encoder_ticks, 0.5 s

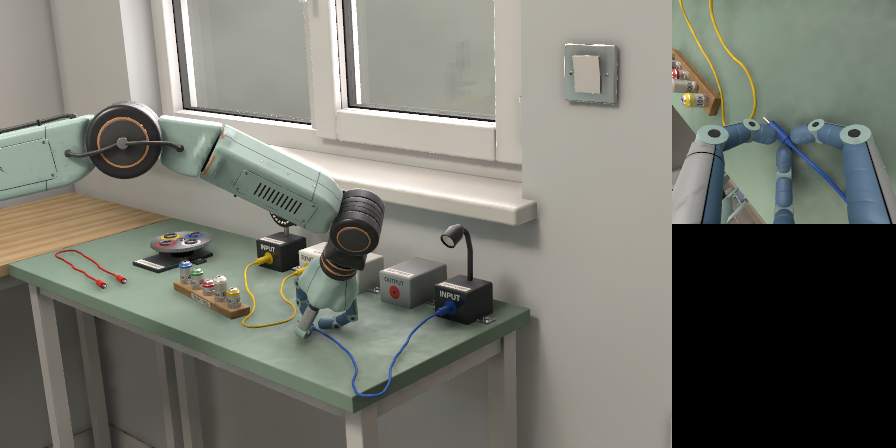R joints 31 66 48 -143 -80 -132, 565 -204 10, 4 59 -81, -4 -81 -59, 17, tips 0 -17 133, 15 8 133, -14 8 133. Torso joints 248. Base. Camera -295 -1435 601, 58 77 -27, 79 -61 -6
2397,2796,2591,418,1135,548,17,0,-17,133,15,8,133,-14,8,133,248,0,0,2048

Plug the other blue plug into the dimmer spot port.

2397,2807,2581,422,1133,546,4,0,-13,133,6,4,133,-9,5,133,247,0,0,2048
